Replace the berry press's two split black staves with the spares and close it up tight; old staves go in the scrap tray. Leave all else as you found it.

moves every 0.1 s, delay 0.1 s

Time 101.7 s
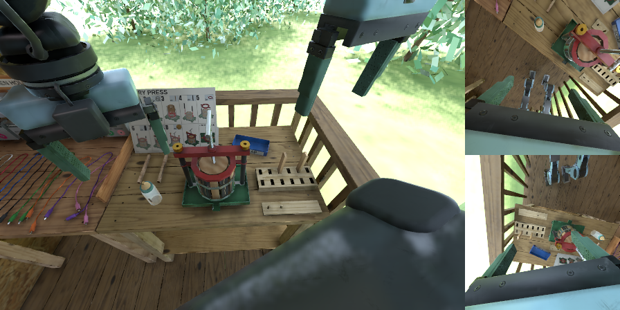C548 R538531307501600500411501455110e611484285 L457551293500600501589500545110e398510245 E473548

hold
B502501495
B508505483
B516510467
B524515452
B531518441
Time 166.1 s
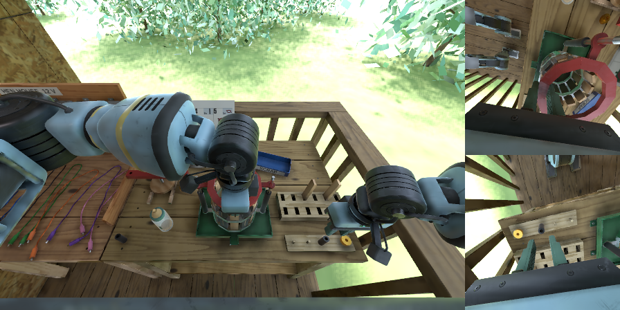C548 R570616287501600500400501502028e638547254 L501594294501600500499500600017e424539297 E500548

R462469506500518500500e478489537 L496464504
R456475507500522500500e470489543 L490463507
R453482507499524500500 L478466516
R452485508499524500500 L466473525e468486491
R451488508500524500500 L458483532
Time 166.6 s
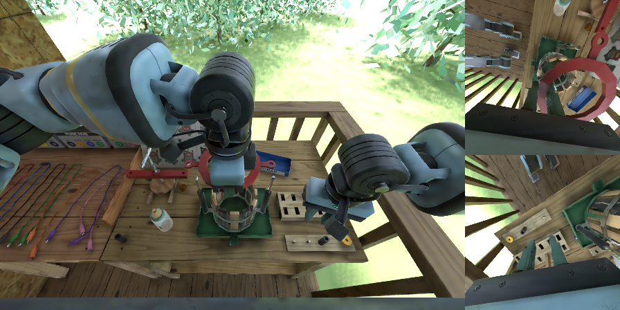C548 R550601290501600500406501535028e624542274 L497575297501600501499499600017e419529296 E500548

R450490508500525500500 L454491535
R450493508500525500500e452496532 L453499535
R451496508500524500500e453495527 L454504535501500500500
R454501507500523500500 L457510532
R458506506500521500500 L463515528
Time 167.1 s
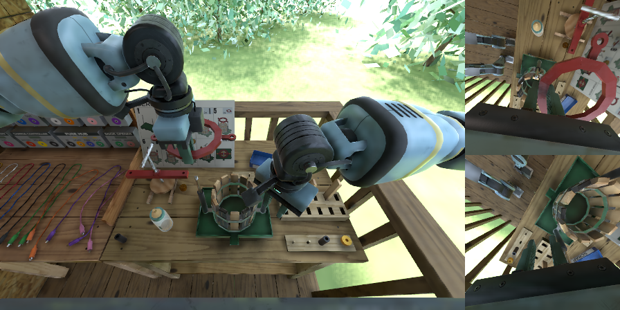C548 R523596294501600500431501572028e600540292 L473571314501600500499500600017e400529289 E500548

R472511504500515500500 L476518518
R485513502500508500500 L489516509
R495509500 L497509503
R499503500
hold
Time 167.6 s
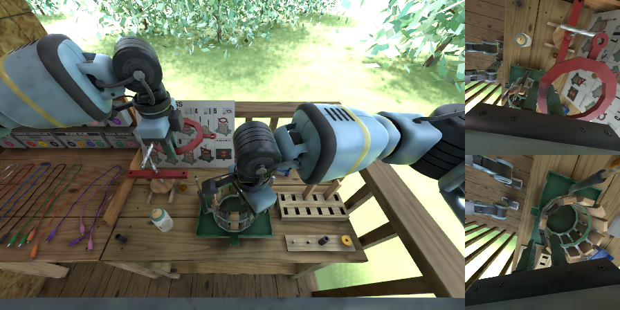C548 R510601296502600499450502586028e586543297 L461579323501600500499500600017e393535286 E500548

hold
hold
R500510500501500501500
R500520501 L500500500
R500522500
R500517500
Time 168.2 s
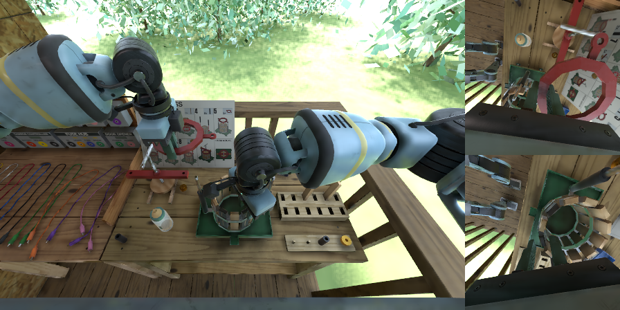C548 R510606297500600500449500586028e586546297 L461579323501600501499499600017e393535286 E500548

R499509500 L500499500
hold
hold
R500500500500500500472
hold
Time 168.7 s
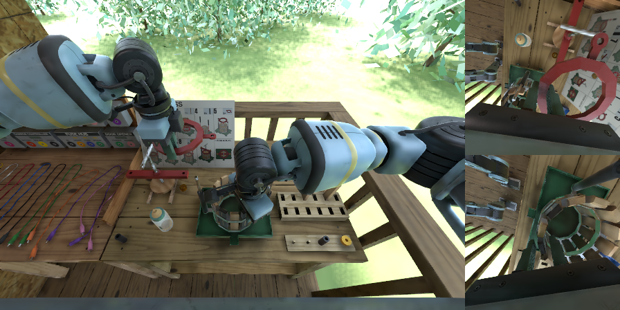C548 R510610297500600500449500586028e586548296 L461579323501600501499499600017e393535286 E500548

hold
hold
hold
hold
R500489499
R501478500
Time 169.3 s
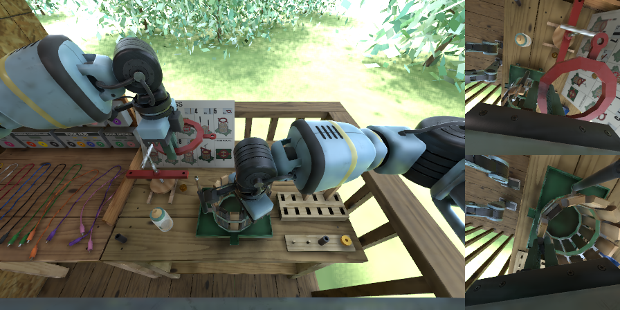C548 R510610297501600500449500586009e586548296 L461579323501600501499499600017e393535286 E500548

R501469500
R500466500e501478501
R500463500
R500463500
R500463501
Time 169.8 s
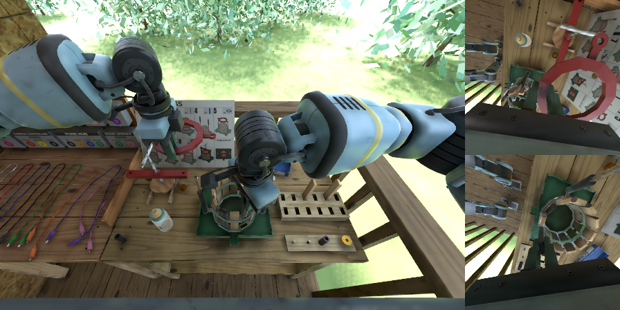C548 R510594296500600500449500586009e587539296 L461579323501600501499499600017e393535286 E500548

R500465501
R501464502
R503466505501502501500
R508474517503506504500
R513484529504509508500
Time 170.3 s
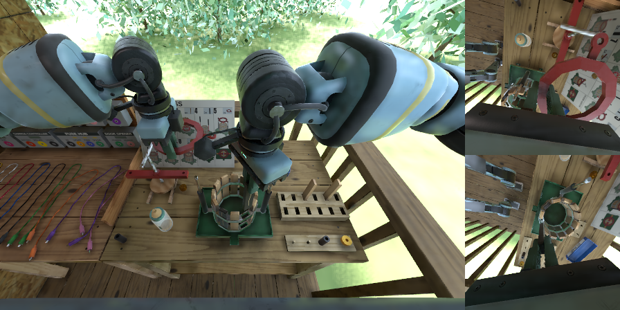C548 R510575297500600501450499587009e587529296 L461579323501600501499499600017e393535286 E500548

R518497538505512510500e530505489
R520507543506514511500e531512488
R521514545505514512500e531518487
R521517545505514513500e530522486
R520520544504514513500e525523487
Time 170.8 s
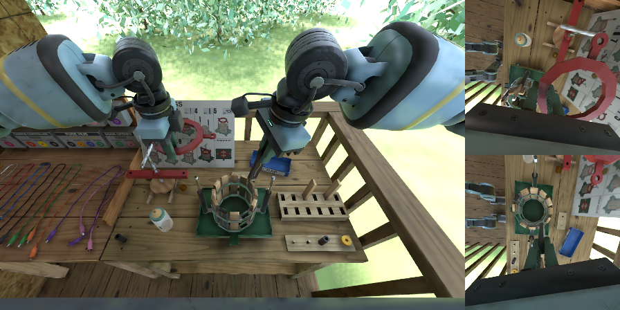C548 R519574317483598511472485595009e602533290 L461579323501600501499499600017e393535286 E500548

R520521544504514513500e522522487
R520522543503513513500e519521487
R520524543503513514500e514522489
R520525542502512514500
R519527541502512514500
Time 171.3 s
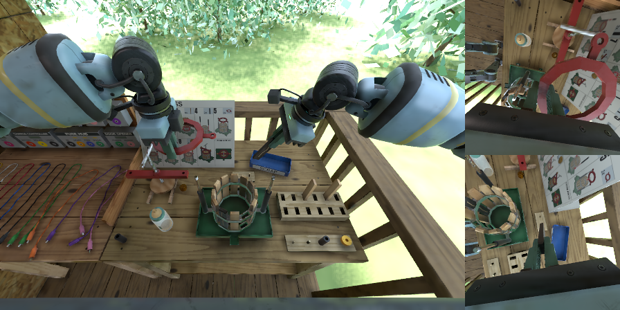C548 R530585341463590523501476597009e613545284 L461579323501600501499499600017e393535286 E500548

R518529539501512514500
R518532538501511513500
R516537535500509512500
R512538528500507510500
R507534517500505507500
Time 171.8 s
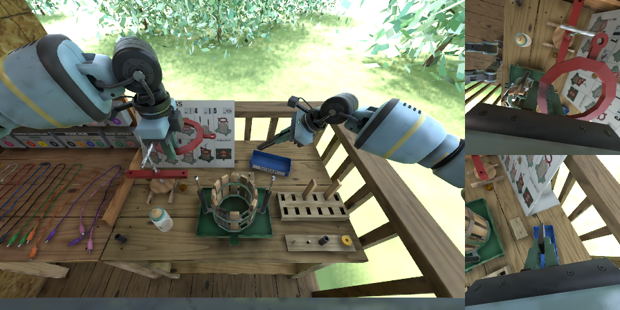C548 R540602362448579533526478594009e613558281 L461579323501600501499499600017e393535286 E500548

R502524508
R500513502500501501500
R500504500
hold
hold
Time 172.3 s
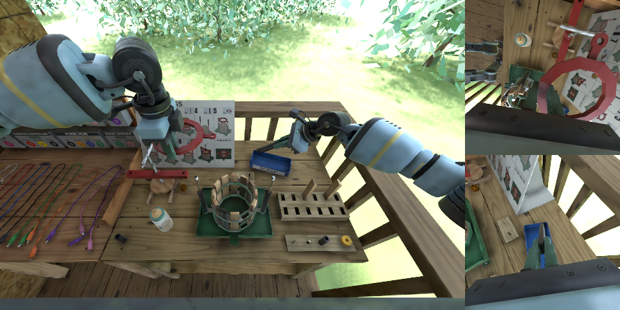C548 R542613367444575535532480593009e611565281 L461579323501600501499499600017e393535286 E500548

hold
R496507500500499500507
R494514500501498500500
R495520500
R500522501500499500507
R506523499499500498500
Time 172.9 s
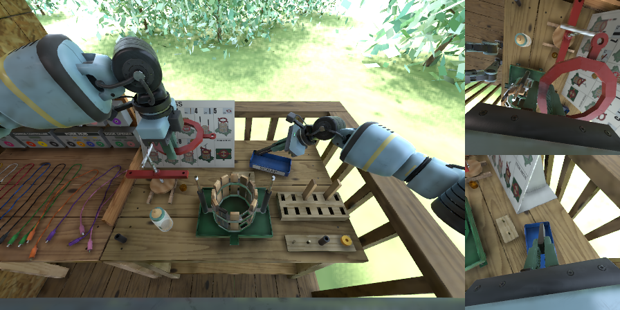C548 R540618367444575535530480593009e609567281 L461579323501600501499499600017e393535286 E500548

R511521498498501495500
R516521497498502492507
R519526496496502490507
R518526497495502489500
R516525499496502489500e494497506
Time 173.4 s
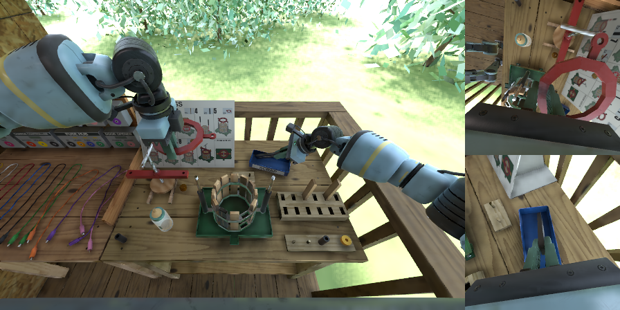C548 R546629366451580534530479593010e608570281 L461579323501600501499499600017e393535286 E500548

R513524500497502490500
R511522501497501491500
R508518501497501493500
R505514500498501494500
R503508500
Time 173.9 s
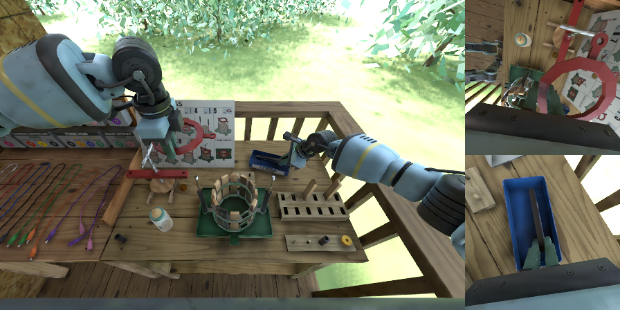C548 R552640367464588531530480593010e604570283 L461579323501600501499499600017e393535286 E500548

R501503500499500498500
R501502500
hold
hold
hold
R499500500500500500510
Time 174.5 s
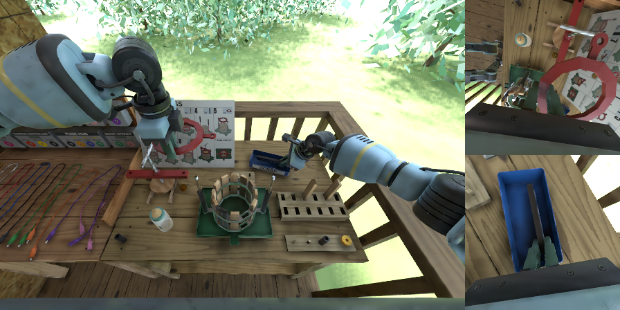C548 R553641367466589530530480593009e603570283 L461579323501600501499499600017e393535286 E500548

R499498500500500500509
R502491497
R506482495500500500509
R508474493
R508470492
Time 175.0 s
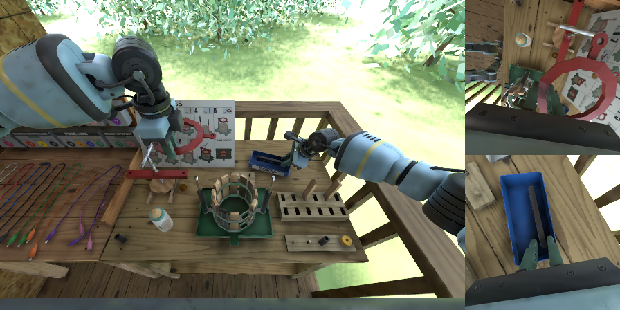C548 R555636365466589530530480593026e606568282 L461579323501600501499499600017e393535285 E500548

R507464490498504500500
R504458488495509500500
R504459481490516500500
R505466473486522500500
R506473468484527500500
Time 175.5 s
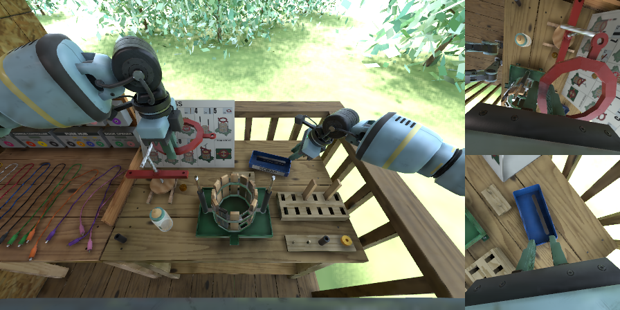C548 R558617357472592527546489588028e616558279 L461579323501600501499499600017e393535286 E500548

R507478465484530499500e512482493
R507482464485531498500e510483494
R507485464486532497500
R507489464486532496500
R507491464487533495500
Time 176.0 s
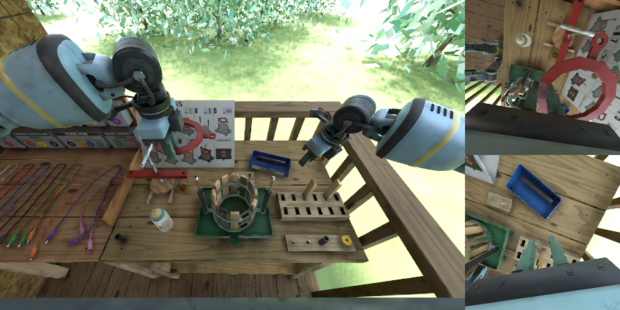C548 R562606339486598514586505550028e622550275 L461579323501600501499499600017e393535286 E500548

R507496464488532494500
R506501468490529493500
R504508478493520495500
R502513488496512497500
R501510495
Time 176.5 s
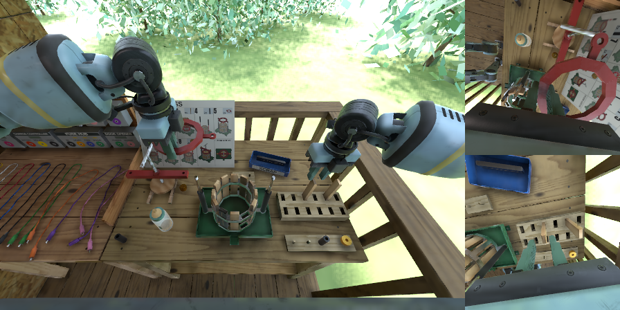C548 R565607323500600501600500503028e624549273 L461579323501600501499499600017e393535286 E500548

hold
R500501500500500500500
hold
R500500500
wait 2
R500510499500499500500
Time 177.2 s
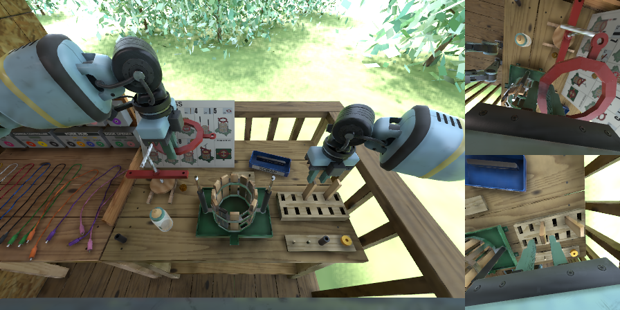C548 R565608322501600500600499501028e624550273 L461579323501600501499499600017e393535286 E500548

R501519498500498500500
R501522498
R500516500e500502500
R500509500e499500501
R500502500
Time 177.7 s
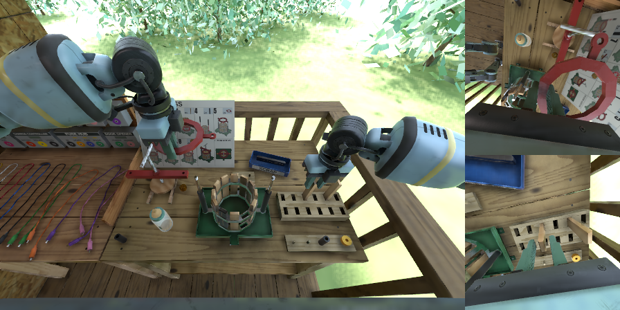C548 R566616322501600500600499503028e624552273 L461579323501600501499499600017e393535286 E500548

hold
R500500500500500500472
R500500500
hold
hold
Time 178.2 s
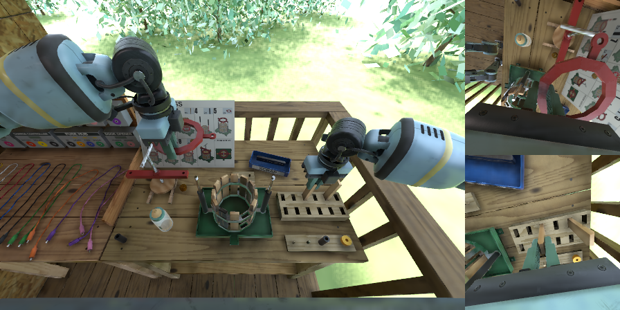C548 R566617322501600500600499503009e624552273 L461579323501600501499499600017e393535286 E500548

hold
hold
R500489500
R500477500
R499465499500501500500
R496458496500503500500
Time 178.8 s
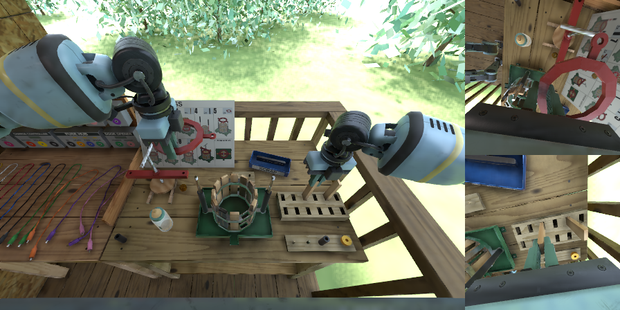C548 R565611322501600500600499502009e624551273 L461579323501600501499499600017e393535286 E500548

R488453487500508500500
R480453478500514500500e498480504
R471461470499519500500e495482507
R465471465499522501500e491487510
R461477465499524501500e483490516
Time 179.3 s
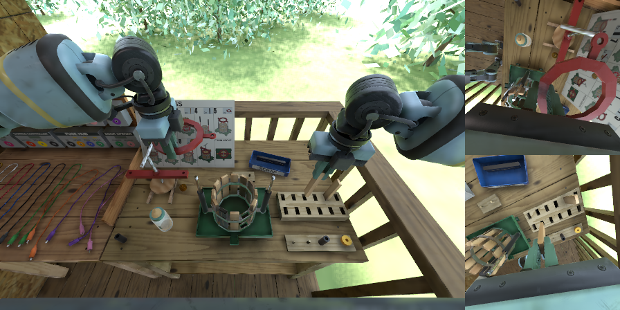C548 R556588311500600500598500479009e624541274 L461579323501600501499499600017e393535286 E500548

R458478468499526500500e477487521
R454479475499526500500
R450479481499526501500 L500499500501500500500
R448480487499526501500
R448482493499525500500
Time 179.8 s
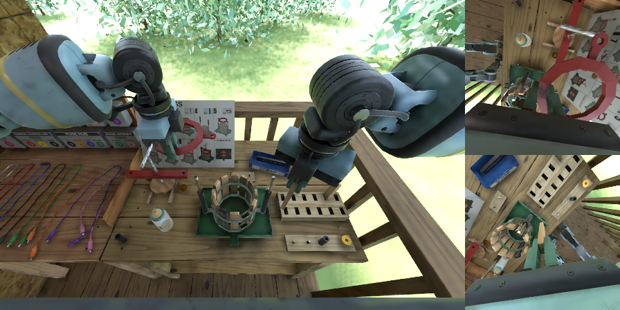C548 R532577297500600500578500437009e610535286 L461579323501600501499499600017e393535286 E500548

R450489496499524500500e453485521
R455497497499521501500e459488515
R471508499500514501500e474499509
R485514500500507501500
R495512500500503500500
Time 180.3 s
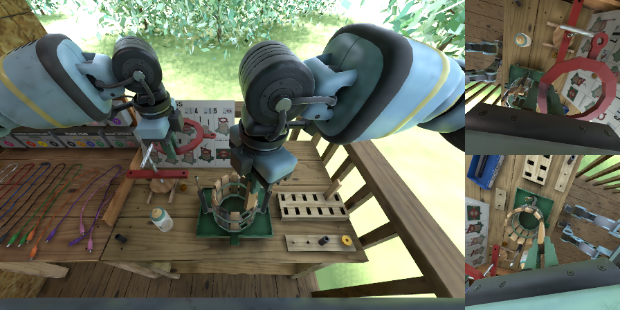C548 R510575296500600500552500414009e588528296 L461579323501600501499499600017e394534286 E500548

hold
hold
hold
hold
R500504501501501500500
R500508501
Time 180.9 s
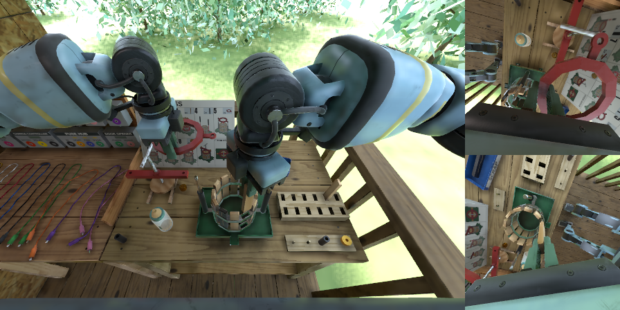C548 R509577296500600500550500414009e586530296 L461579323501600501499499600017e393534286 E500548

R500515501
R500519500
R500520500
R500516500
R501512500
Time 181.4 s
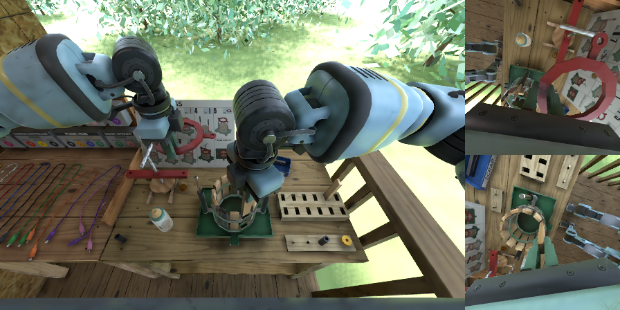C548 R509585296500600501549501413009e586534296 L461579323501600501499499600017e393534286 E500548

R500508500
hold
hold
hold
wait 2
R500508500
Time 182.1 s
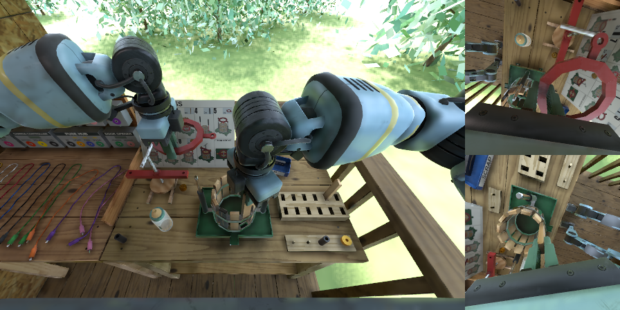C548 R509588296500600501550501413009e586536297 L461579323501600501499499600017e393534286 E500548

R500517500
R500524499
R500527499
R500528500
R500528500
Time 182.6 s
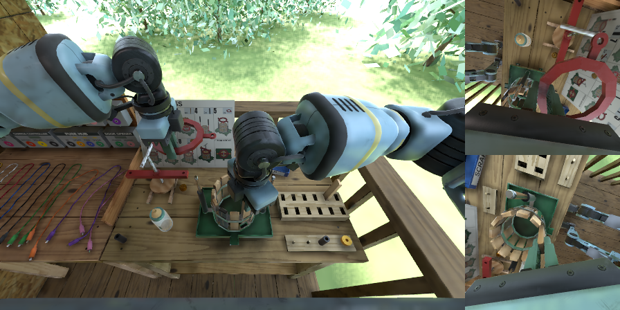C548 R509597296500600501550501413009e586542297 L461579323501600501499499600017e393534286 E500548

R500524500e498509500
R500518500e498505500
R500512500e501507499
R500509500e500506499
hold
